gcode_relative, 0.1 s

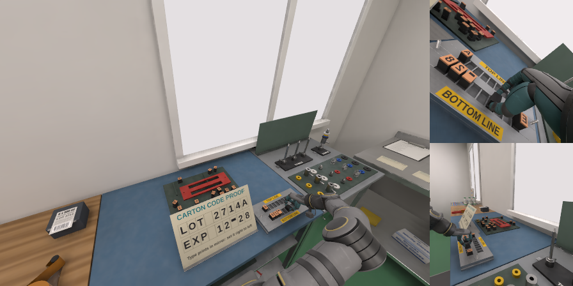R 320 -451 47, 17 12 -98, 99 -2 17, 9, tips 12 23 104, 14 52 105, 5 38 52. Base. Head -26 31. Camera 19 117 742, 77 -38 -52, -45 -90 0

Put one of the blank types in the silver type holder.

G91 G1 X-0.2 Y0.1 Z-0.7 A0.0 B0.0 C0.0 S0.0
